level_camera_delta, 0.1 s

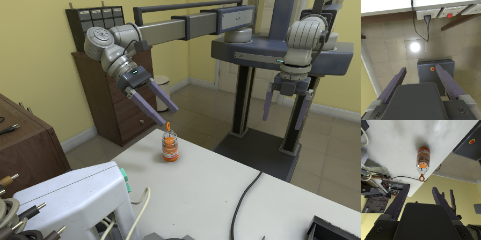R -43 253 443, 67 68 -31, 41 1 91, 62. L 290 329 515, 0 100 0, -80 0 60, 80. Camera 1147, -2 52 85, 100 4 0

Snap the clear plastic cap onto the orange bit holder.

R500494500501500501500 L500491500
